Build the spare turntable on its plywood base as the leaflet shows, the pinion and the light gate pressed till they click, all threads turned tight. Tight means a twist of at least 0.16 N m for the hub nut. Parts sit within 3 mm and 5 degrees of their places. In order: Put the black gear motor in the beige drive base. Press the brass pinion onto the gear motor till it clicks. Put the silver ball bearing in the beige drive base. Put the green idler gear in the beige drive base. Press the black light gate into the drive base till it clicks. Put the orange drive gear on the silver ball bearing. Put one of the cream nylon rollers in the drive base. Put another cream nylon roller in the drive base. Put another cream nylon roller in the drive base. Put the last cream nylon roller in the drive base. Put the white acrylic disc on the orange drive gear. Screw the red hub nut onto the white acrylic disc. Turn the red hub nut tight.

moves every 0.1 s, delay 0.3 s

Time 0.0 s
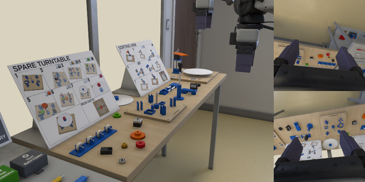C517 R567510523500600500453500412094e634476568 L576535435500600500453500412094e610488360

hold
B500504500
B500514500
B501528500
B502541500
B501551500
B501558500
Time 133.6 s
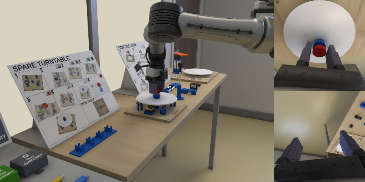C517 R652510568500600500400500507094e721476525 L519579521500600500562500578038e518502446

L500500500500448500500
L500500500500449500500
L500500500500449500500
L500500500500448500500e500502500
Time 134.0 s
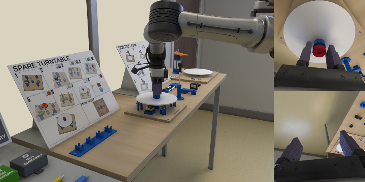C517 R652510568500600500400500507094e721476525 L519579521500600500490500600038e518501446

L500500500500448500500
L500500500500448500500
L500500500500448500500
L500500500500448500500
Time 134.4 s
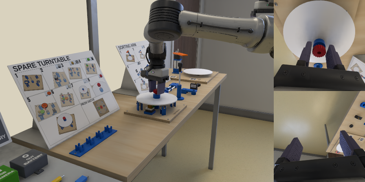C517 R652510568500600500400500507094e721476525 L519579521500600501425500566038e518501446

L500500500500449499500
L500500500500449499500
L500500500500448500500e499503499
L500500500500448500500
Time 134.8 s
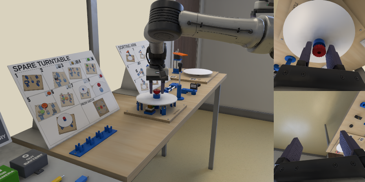C517 R652510568500600500400500507094e721476525 L519579521499600500400499495038e518501446

L500500500500448500500
L500501500500455500500
L500500500500464500500
L500500500500478500500
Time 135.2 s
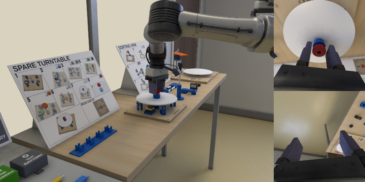C517 R652510568500600500400500507094e721476525 L519579521500600500431500428038e518501446

hold
hold
L500500500500500500462
hold
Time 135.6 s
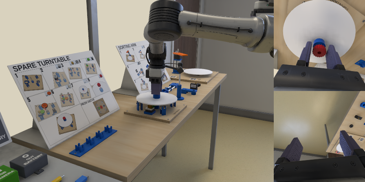C517 R652510568500600500400500507094e721476525 L519580521500600500477500403038e518501446

hold
hold
hold
hold
L500499500500501500500
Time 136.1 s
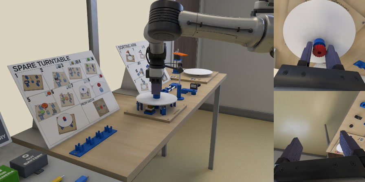C517 R652510568500600500400500507094e721476525 L519580521500600500478500402031e518501446

L500499500500511500500
L500500500500525500500
L500500500500539500500
L500500500500549500500
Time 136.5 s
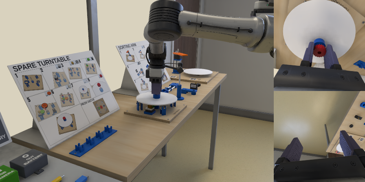C517 R652510568500600500400500507094e721476525 L519580521500600500476500403028e518501446

L500500500500554500500
L500500499500556500500
L500500499500556500500
L500500499500556500500
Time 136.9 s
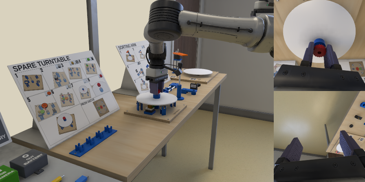C517 R652510568500600500400500507094e721476525 L519580521500600500425500434028e518501446

L500500499500556500500e500503499
L499500499500556500500
L499500499500557500500
L499500499500556500500
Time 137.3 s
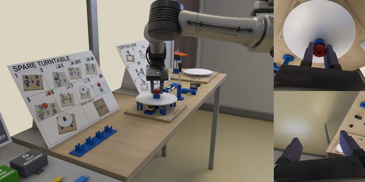C517 R652510568500600500400500507094e721476525 L519580521500600500400500510028e518500446

L499500499500556500500
L499500499500556501500
L499500500500556501500
L499500500500556500500
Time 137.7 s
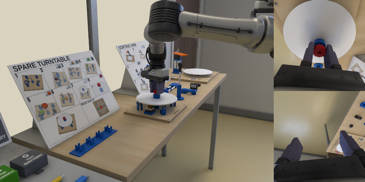C517 R652510568500600500400500507094e721476525 L519580521500600500440500580028e518501446

L499500500500556500500
L499500500500557500500e500502498
L499500500500556500500
L499500500500555500500
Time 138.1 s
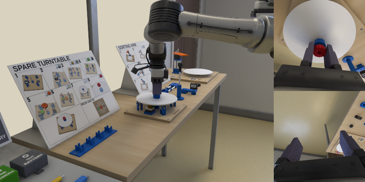C517 R652510568500600500400500507094e721476525 L519580521501600500517500599028e518501446

L499500500500548500500
L499500500500539500500
L499500501500524500500
L499500501500510500500
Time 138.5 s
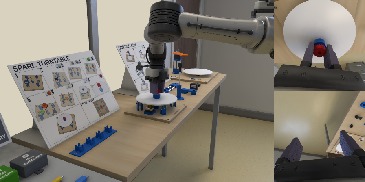C517 R652510568500600500400500507094e721477525 L519580521500600500583500556028e518502446

hold
hold
L499500500500500500500
hold
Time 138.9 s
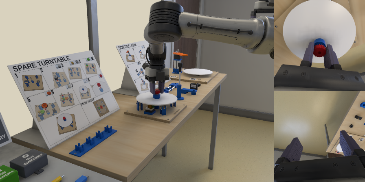C517 R652510568500600500400500507094e721477525 L519580521500600499596500529028e518502446

hold
hold
L500500500500500500500
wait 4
L500500500500500500510
hold
hold
hold
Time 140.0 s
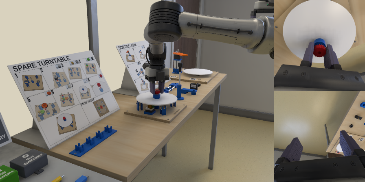C517 R652510568500600500400500507094e721477525 L519580521500600500596500528028e518501446

L499500500500493500500
L499500501500481500500
L500499501500468500500
L500500500500458500500
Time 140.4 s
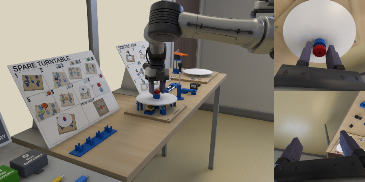C517 R652510568500600500400500507094e721477525 L519580521500600500596500529038e518502446

L500500500500451500500
L500500500500449500500
L500500500500449500500
L500500500500448500500
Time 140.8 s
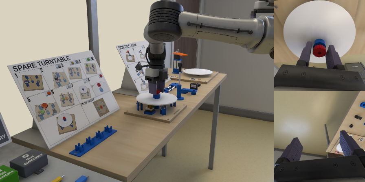C517 R652510568500600500400500507094e721477525 L519580521500600500569500572038e518501446

L500500500500448500500
L500500500500449500500
L500500500500449500500e500501499
L500500500500448500500
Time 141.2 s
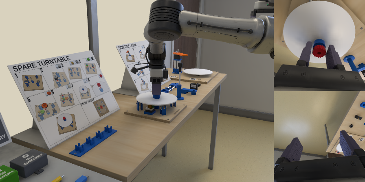C517 R652510568500600500400500507094e721477525 L519580521500600500501500600038e518500446

L501500500500448500500
L500500500500449500500
L500500500500449500500
L500500500500449500500
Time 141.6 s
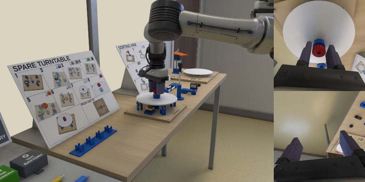C517 R652510568500600500400500507094e721477525 L519580521500600500432500573038e518500446

L500500500500448499500
L500500500500448499500
L500500500500448500500e500501500
L500500500500449500500
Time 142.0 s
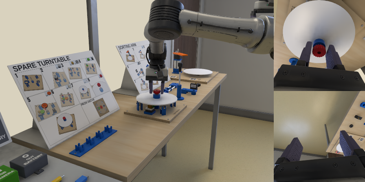C517 R652510568500600500400500507094e721477525 L519580521500600500400500507038e518500446

L500500500500449500500
L500500500500448500500
L500500500500452500500
L500500500500461500500
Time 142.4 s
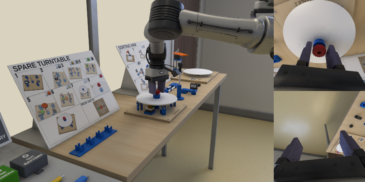C517 R652510568500600500400500507094e721477525 L519580521500600500423500436038e518500446

L500500500500473500500
L500500500500486500500
hold
hold
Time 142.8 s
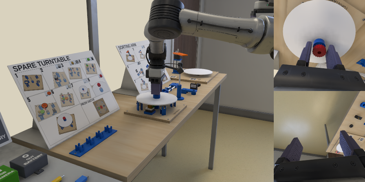C517 R652510568500600500400500507094e721477525 L519580521500600500477500403038e518499447

L500500500500501500462
hold
hold
hold
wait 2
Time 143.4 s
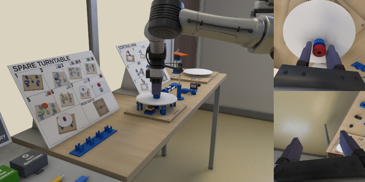C517 R652510568500600500400500507094e721477525 L519580521500600500483500401038e518499447

L500500500500501500500
L500500500500512500500
L500500500500525500500e499504498
L500500500500538500500
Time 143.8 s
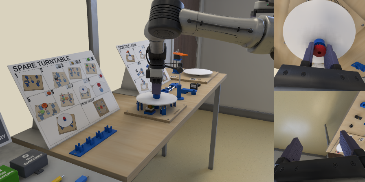C517 R652510568500600500400500507094e721477525 L519580521500600500483500401028e518499447

L500500500500547500500
L500500500500552500500
L500500500500553500500
L500500500500553500500
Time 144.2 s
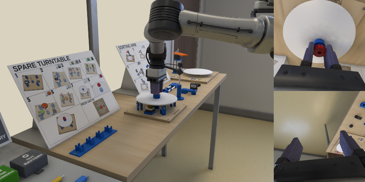C517 R652510568500600500400500507094e721477525 L519580521500600500444500417028e518500446

L500500499500553500500
L499500499500553500500
L499500499500553500500
L499500499500553500500
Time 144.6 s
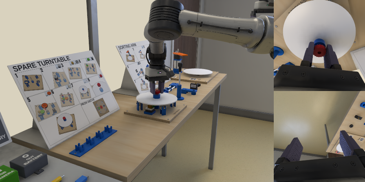C517 R652510568500600500400500507094e721477525 L519580521500600500402500480028e518500446

L499500500500553500500
L499500500500553500500
L499500500500553500500
L499500499499553500500e499504499
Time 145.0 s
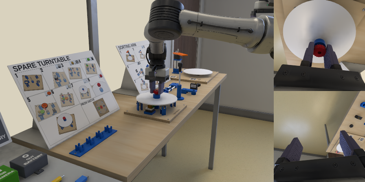C517 R652510568500600500400500507094e721477525 L519580521500600501416500555028e518500446

L499500499499553500500
L499500500500553501500
L499500500500553501500
L499500500499553501500
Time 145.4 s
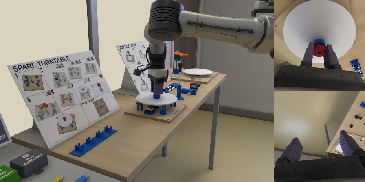C517 R652510568500600500400500507094e721476525 L519580521501600501479500598028e518500446

L499500500499553501500
L499500500500553501500
L499500500500552500500
L499500500500546501500
